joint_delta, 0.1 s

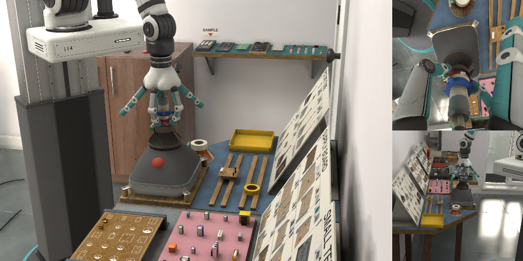R joints -12 30 123 1 27 34, 478 87 207, 0 0 -100, 92 -40 0, 51, tips 0 -33 146, 113 -37 129, 19 27 146, -20 27 146, -111 -36 131. Torso joints 809. Base. Camera 1675 -618 710, -77 52 -37, 57 82 -2

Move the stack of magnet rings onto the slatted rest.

R500500500500500500496t500501500i500500499m499498500r501499500l498499498 B500500500
